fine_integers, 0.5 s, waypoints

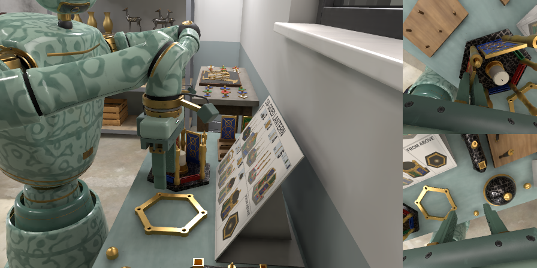R 539 -333 222, 1 0 -100, 3 -100 0, 52. L 411 106 113, 1 0 -100, 63 -77 0, 4. Base. Camera 709 -824 516, -19 91 -38, 98 22 3
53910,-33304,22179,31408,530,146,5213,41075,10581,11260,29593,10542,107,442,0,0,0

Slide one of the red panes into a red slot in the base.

53869,-33330,22119,31411,497,112,5213,41075,10581,10060,29619,10370,105,41,-4,5,-7
